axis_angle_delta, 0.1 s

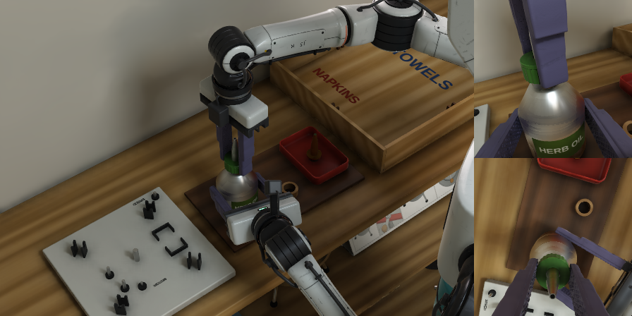R 557 -40 956, 0 0 -100, -94 35 -1, 43. L 559 -42 877, 71 -60 -37, -65 -76 0, 79. Base. Camera 48 831 2013, 35 -60 -72, -88 -47 -3

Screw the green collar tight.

right position: 0.0 0.0 0.0; rotation: 0.06 -0.09 -0.99 0.1; gripper: 5.3
left position: 0.0 0.0 0.0; rotation: 0.34 0.87 0.36 0.2; gripper: 6.9
base: 0.0 0.0 0.0
